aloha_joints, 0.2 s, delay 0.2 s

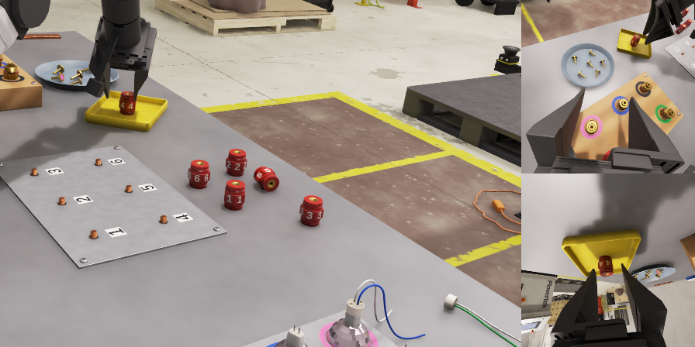R joints 44 53 48 48 80 -15, 463 108 49, 26 48 -84, -88 48 0, 43. L joints -49 -15 143 45 39 100, 315 352 109, 64 -45 -62, -57 -82 2, 75. Camera 60 -1019 454, 48 78 -40, 87 -47 12
[-0.862, -0.261, 2.504, 0.782, 0.676, 1.740, 1.00, 0.761, 0.922, 0.831, 0.839, 1.403, -0.262, 0.57]

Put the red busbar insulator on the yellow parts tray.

[-0.862, -0.261, 2.504, 0.782, 0.676, 1.740, 1.00, 0.759, 0.777, 0.905, 0.898, 1.403, -0.262, 0.57]
